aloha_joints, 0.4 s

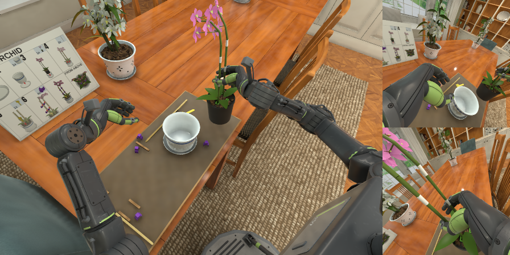R joints 62 34 -48 113 9 -99 130, 610 -194 1055, 80 32 -51, 37 -93 0, 21, tips 13 26 123, 23 65 124, 6 61 124, -10 41 57, -21 41 52. L joints 66 27 -25 62 86 -75 23, 641 139 1045, -18 -81 -57, -98 22 0, 32, tips 15 -23 124, 21 -70 125, 4 -70 125, -12 -71 122, -27 -73 109. Torso joints 343. Base. Camera 205 302 1573, 44 -42 -80, -62 -78 7
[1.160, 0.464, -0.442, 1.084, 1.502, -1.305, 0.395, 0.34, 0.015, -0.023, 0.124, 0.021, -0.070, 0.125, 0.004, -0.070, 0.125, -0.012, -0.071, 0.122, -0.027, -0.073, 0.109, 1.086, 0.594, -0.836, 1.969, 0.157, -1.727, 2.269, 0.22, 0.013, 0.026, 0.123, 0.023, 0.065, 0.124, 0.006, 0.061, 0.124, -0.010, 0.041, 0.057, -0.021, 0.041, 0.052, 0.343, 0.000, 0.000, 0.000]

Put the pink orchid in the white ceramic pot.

[1.158, 0.465, -0.442, 1.085, 1.502, -1.305, 0.395, 0.34, 0.015, -0.023, 0.124, 0.022, -0.070, 0.125, 0.004, -0.070, 0.125, -0.012, -0.071, 0.122, -0.028, -0.073, 0.110, 1.226, 0.525, -0.757, 1.939, 0.418, -1.625, 2.045, 0.07, 0.017, 0.041, 0.120, 0.023, 0.058, 0.123, 0.006, 0.055, 0.122, -0.011, 0.042, 0.056, -0.021, 0.041, 0.051, 0.343, 0.000, 0.000, 0.000]
